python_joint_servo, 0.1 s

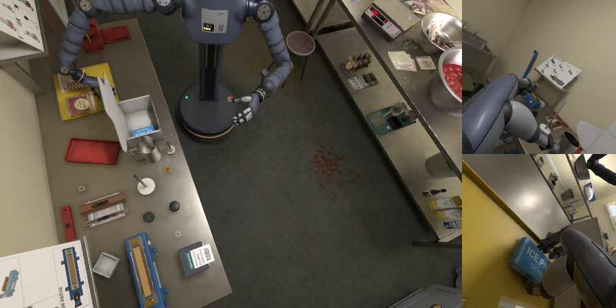R joints 49 85 -95 57 154 -78 -165, 312 -598 869, 32 10 -94, -23 97 3, 59, tips 14 12 124, 21 83 125, 4 88 125, -13 81 122, -27 82 111. L joints 22 35 -22 116 61 -26 56, 559 77 1170, 20 -97 -17, -94 -15 -29, 96, tips 15 12 123, 21 -106 124, 4 -106 125, -13 -107 122, -28 -104 102. Torso joints 774. Base. Camera 1079 -51 2062, -33 12 -94, 4 99 11
right.servo_j([0.849, 1.491, -1.652, 0.996, 2.696, -1.353, -2.879])
right.gripper.move(0.059)
right.move_thumb(0.014, 0.012, 0.124)
right.move_index(0.021, 0.083, 0.125)
right.move_middle(0.004, 0.088, 0.125)
right.move_ring(-0.013, 0.081, 0.122)
right.move_little(-0.027, 0.082, 0.111)
left.servo_j([0.382, 0.604, -0.380, 2.018, 1.067, -0.456, 0.985])
left.gripper.move(0.096)
left.move_thumb(0.015, 0.012, 0.123)
left.move_index(0.021, -0.106, 0.124)
left.move_middle(0.004, -0.106, 0.125)
left.move_ring(-0.013, -0.107, 0.122)
left.move_little(-0.028, -0.104, 0.102)
torso.move(0.774)
base.move(0.000, 0.000, 0.000)

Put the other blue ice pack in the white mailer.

right.servo_j([0.847, 1.487, -1.653, 0.989, 2.698, -1.353, -2.882])
right.gripper.move(0.052)
right.move_thumb(0.015, 0.017, 0.124)
right.move_index(0.021, 0.078, 0.125)
right.move_ring(-0.013, 0.076, 0.122)
right.move_little(-0.028, 0.090, 0.109)
left.servo_j([0.383, 0.602, -0.380, 2.018, 1.064, -0.459, 0.986])
